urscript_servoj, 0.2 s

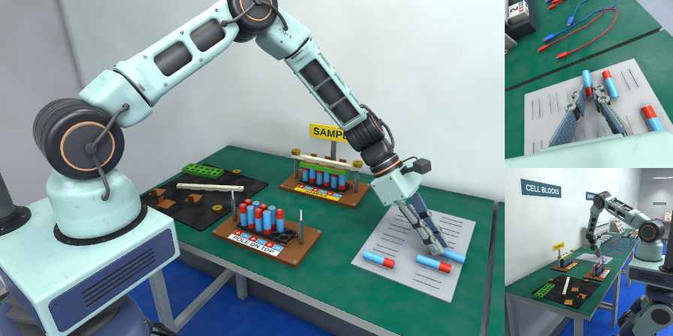R joints 12 60 -22 88 -45 27 -70, 511 -430 812, -2 -64 -77, -100 4 0, 16. Torso joints 354. Base. Camera -180 -523 1300, 68 59 -44, 63 -78 -6
servoj([0.2057, 1.0434, -0.3883, 1.5410, -0.7834, 0.4633, -1.2139])
rq_move(225)
set_torso([0.354])
set_base([0.000, 0.000, 0.0000])

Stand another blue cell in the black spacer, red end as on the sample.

servoj([0.2203, 1.0146, -0.3710, 1.5531, -0.7774, 0.4735, -1.2403])
rq_move(255)
